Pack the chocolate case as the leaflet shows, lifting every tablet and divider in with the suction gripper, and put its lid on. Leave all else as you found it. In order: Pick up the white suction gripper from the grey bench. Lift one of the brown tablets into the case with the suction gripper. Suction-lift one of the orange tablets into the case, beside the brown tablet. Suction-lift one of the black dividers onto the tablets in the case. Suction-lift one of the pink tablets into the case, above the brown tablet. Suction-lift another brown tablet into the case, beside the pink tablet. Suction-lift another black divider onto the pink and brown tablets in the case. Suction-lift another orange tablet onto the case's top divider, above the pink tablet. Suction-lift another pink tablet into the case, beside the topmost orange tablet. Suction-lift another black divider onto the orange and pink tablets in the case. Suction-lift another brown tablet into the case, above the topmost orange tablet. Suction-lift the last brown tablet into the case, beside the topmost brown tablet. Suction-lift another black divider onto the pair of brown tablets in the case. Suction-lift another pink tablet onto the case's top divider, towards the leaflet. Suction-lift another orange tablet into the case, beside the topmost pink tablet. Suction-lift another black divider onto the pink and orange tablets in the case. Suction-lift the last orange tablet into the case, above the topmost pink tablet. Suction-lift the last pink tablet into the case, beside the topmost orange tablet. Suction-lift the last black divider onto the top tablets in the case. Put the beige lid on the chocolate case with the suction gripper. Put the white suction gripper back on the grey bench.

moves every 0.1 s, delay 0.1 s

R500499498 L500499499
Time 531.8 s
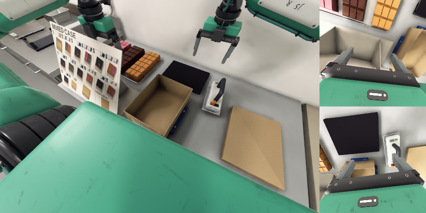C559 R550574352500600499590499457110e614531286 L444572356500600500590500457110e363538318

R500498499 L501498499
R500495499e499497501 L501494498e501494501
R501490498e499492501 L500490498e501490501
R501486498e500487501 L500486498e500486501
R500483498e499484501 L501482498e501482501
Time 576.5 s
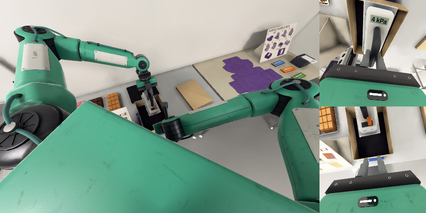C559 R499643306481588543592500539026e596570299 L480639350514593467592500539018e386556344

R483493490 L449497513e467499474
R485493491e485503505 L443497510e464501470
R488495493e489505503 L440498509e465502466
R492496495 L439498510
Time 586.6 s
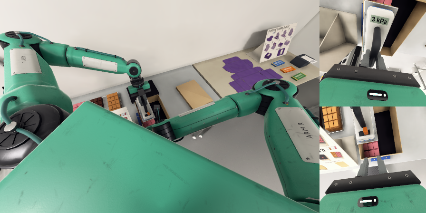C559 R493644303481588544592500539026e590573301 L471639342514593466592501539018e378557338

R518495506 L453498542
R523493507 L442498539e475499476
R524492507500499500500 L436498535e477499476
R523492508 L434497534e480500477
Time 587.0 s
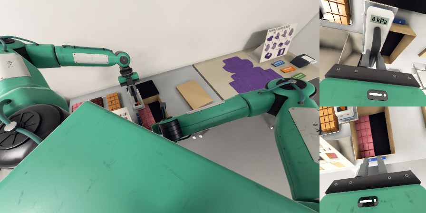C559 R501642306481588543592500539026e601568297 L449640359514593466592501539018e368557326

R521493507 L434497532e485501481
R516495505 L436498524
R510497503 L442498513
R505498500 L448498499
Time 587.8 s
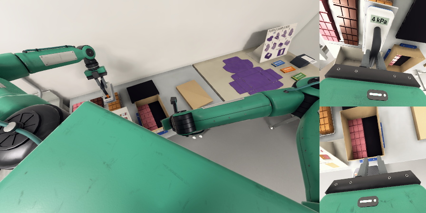C559 R509640310481588543592500540026e609564293 L399640366514593466592501539018e354558304

L456515480500499501500e491503476
L459516482e493504480
L463514484e494502483
L474509487
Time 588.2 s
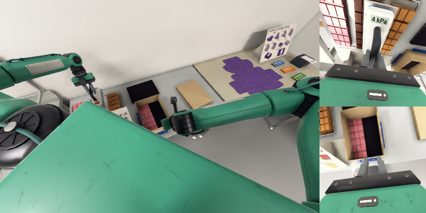C559 R510640310481588543592500540026e609564293 L380648359514593466592501540018e350559294

L484505491
L494500496
L499498498
hold
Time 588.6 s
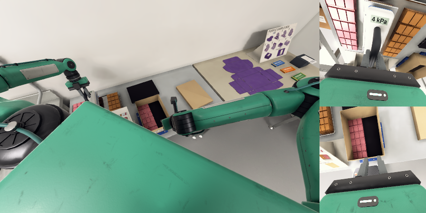C559 R510640310481588543592500540026e609564293 L374650356513593466592501540018e349559292

hold
L503498492
L506500485
L509506479500501499500
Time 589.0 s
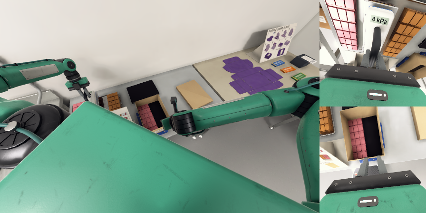C559 R510640310481588543592500540026e609564293 L375651354513593466592502540018e349559289

L510511477
L507513484
L503513493
L502507499
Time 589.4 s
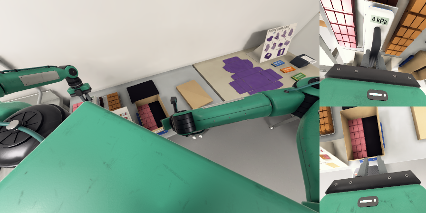C559 R510640310481588543592500540026e609564294 L378656347514593466592501539018e348559289

hold
L500498499
L501493499
L507479501e499503495
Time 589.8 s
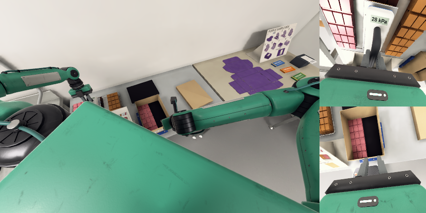C559 R509640310481588543592500540026e609564294 L378657347514593466592501539018e348559288

R501499498 L516465504e499503496
L527458509e501501504
L536459512e504501514
L541469515e506501521
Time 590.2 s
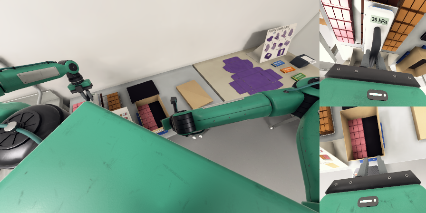C559 R510640310481588543592500540026e609564294 L386644350514593466592501539018e349559289

L542480517
L543489517
L543494516
L543496516
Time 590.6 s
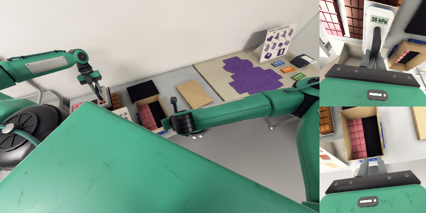C559 R510640310481588543592500540026e609564293 L405637358514593466592501539018e353559302

L542496515
L543496516
L543497515
L544497514
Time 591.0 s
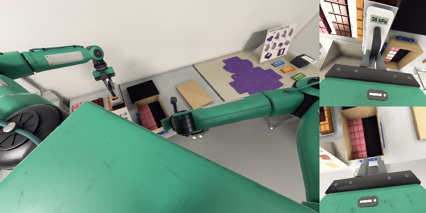C559 R509640310481588543592500540026e609564293 L423637366514593466592501539018e361558317

L545496509
L549496498e524496531
L555496487e524497529
L559496475e525499527
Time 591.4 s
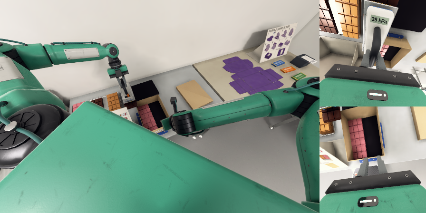C559 R509640310481588543592500540026e608564293 L444638368514593466592501539018e371557330

L562496467e528500527
L563496464e533497528
L564497463e538498531
L559496466e542501530
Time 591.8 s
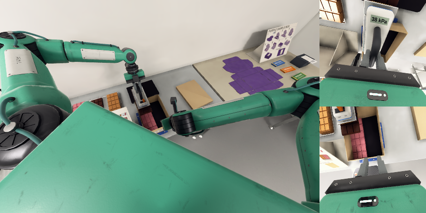C559 R509640310481588543592500540026e608564293 L471637355514593467592501539018e385556342

L551496470e538501525
L537497478e530500518
L523497485e521501512
L509496493e512500505
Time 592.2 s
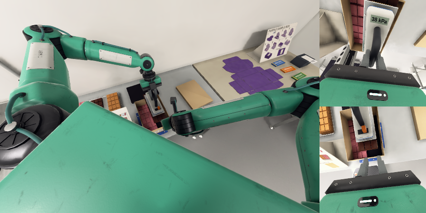C559 R509640310481588543592500540026e607564293 L491637345514593467592501539018e397556350

L502496497
L500497499
hold
hold
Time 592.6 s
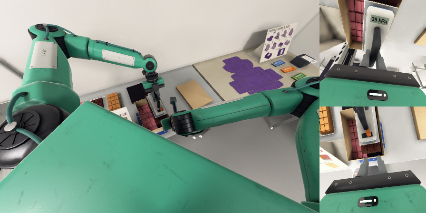C559 R509640310481588543592500540026e608564293 L492637344514593467592500539018e398556351

hold
R503499499 L505497494
R505500500 L510497490
R506503501 L509500491
